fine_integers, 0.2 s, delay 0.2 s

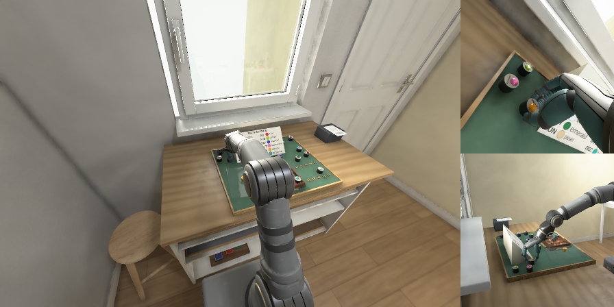R 613 -38 45, 3 -1 -100, 97 -24 3, 22, tips 12 21 104, 18 57 105, 3 55 105. Base. Camera 22 134 569, 75 -22 -63, -28 -96 0
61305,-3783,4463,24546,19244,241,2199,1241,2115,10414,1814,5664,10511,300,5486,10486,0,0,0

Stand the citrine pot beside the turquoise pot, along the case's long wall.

60753,-4285,8348,24547,19240,257,691,1348,3156,10216,1742,4810,10313,351,5248,10419,4,-2,3
